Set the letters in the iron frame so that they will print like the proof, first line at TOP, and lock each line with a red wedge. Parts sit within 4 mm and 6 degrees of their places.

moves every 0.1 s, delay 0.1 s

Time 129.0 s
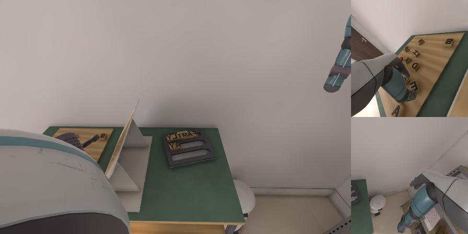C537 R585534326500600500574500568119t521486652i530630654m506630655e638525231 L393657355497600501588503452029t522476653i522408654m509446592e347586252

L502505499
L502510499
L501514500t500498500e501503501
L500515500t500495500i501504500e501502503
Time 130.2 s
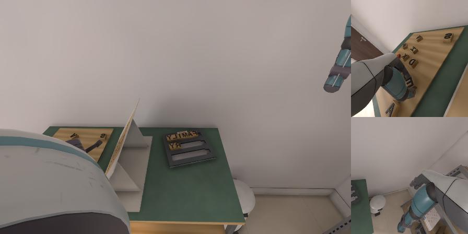C537 R585534326500600500574500568119t521486652i530630654m506630655e638525231 L394663355497600501588503452019t522468652i522413654m509446592e348588253

L504476505500501500500m500500496e499495504
L509463514500503499500t502472492m500500496e497491514
L517456527500505499500t502473492i504527492m500500496e497491529
L525456538500506498500t502474493i503525493m500500496e500496545
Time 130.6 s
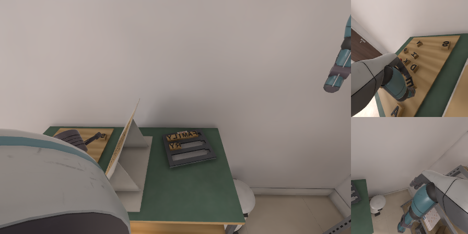C537 R585534326500600500574500568119t521486652i530630654m506630655e638525231 L396652359498600502586503450017t521468652i523414654m509446586e347586255

L530459546500507497500t503476494i503524494m500500496e503499553
L531460549501508496500t503478494i503522494m500500496e505498553
L531460550502508495500t502480495i503521495m500499497e509499553
L531461549502508494500t502482495i502519495m500499498e510499550
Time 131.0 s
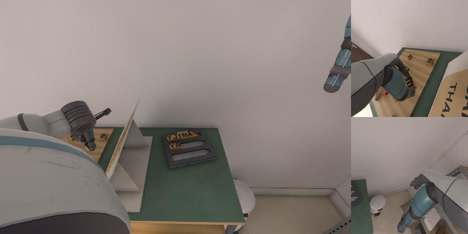C537 R585534326500600500574500568119t521486652i530630654m506630655e638525231 L408636377502600502581499441017t521468653i523413654m509446581e348585274

L532460548502508493500t502483496i502518496m500498498e511497548
L531461547502508493500i502517496e512494547
L532458544503508493500t502484496e515494546
L535455539503508493500i502516496e514494542
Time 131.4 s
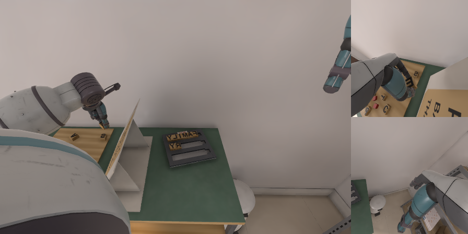C537 R585534326500600500574500568119t521486652i530630654m506630655e638525231 L421620397512599503574494433019t521468653i522413654m509444579e352583294

L538451530503508492500e514491539
L541449519503507492500e514491536
L542448507504507493500e514490532
L544446496504508494500i503517496e513488529
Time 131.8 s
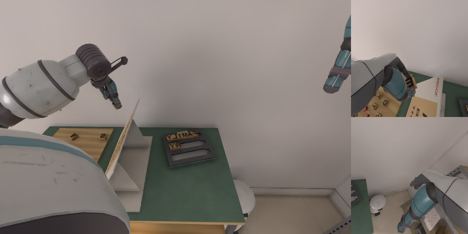C537 R585534326500600500574500567119t521486652i530630654m506630655e638525231 L437600407522597505565489425019t521468653i522413654m509444579e357580311

L547455488503508496500
L554465485502508498500
L559488487502507500500
L559515491502507501500
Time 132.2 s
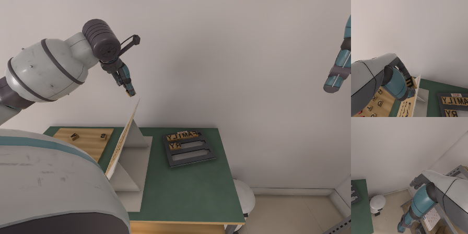C537 R585534326500600500574500568119t521486652i530630654m506630655e638525231 L457584403527596507556490418019t521468653i523413654m509444578e363574324

L553539495502507502500e513478523
L547552498501508504500e514476523
L542557499501508506500e519472527
L541559500500508508500
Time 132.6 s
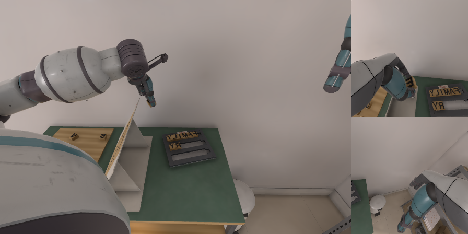C537 R585534326500600500574500567119t521486652i530630654m506630655e638525231 L478599401523597506548494413019t521468653i523413654m509444578e369564335

L542559500500508509500
L542558501500508509500
L542558501500508509500
L542558500500508509500
